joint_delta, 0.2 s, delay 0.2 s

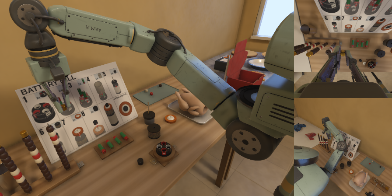R joints 2 119 -77 75 -70 107 -102, 652 349 259, 10 0 -99, 1 -100 0, 14. Torso joints 580. Base. Camera 153 421 510, 67 -55 -50, -65 -75 -5

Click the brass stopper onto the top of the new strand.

R402514470418483508508494 B500500500
